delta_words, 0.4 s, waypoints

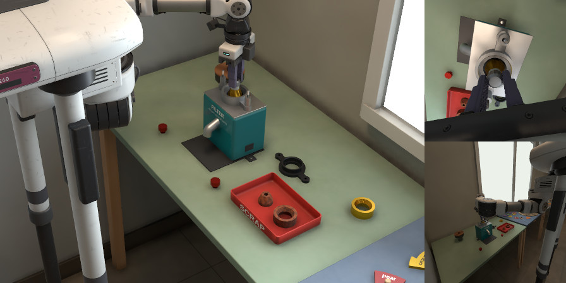R 77 1003 1579, 0 100 0, 49 0 87, 24. Base. Camera 1212, 1 61 79, 100 -2 0

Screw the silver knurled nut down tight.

R left 1 cw 55 close 24 B500500500
